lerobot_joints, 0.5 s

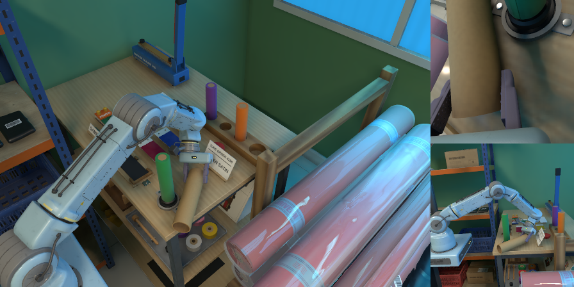R joints -11 62 10 75 -66 114 -40, 557 65 24, -55 -55 -63, -60 79 -16, 54. Torso joints 542. Base. Camera 126 -566 917, 47 54 -69, 75 -66 0
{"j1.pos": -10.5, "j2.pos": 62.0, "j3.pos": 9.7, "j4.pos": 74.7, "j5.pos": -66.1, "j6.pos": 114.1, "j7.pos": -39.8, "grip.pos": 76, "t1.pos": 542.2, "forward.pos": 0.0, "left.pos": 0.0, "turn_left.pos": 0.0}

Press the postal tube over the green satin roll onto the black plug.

{"j1.pos": -10.2, "j2.pos": 59.0, "j3.pos": 10.1, "j4.pos": 76.3, "j5.pos": -65.7, "j6.pos": 113.5, "j7.pos": -40.2, "grip.pos": 62, "t1.pos": 542.5, "forward.pos": 0.0, "left.pos": -0.2, "turn_left.pos": 0.0}
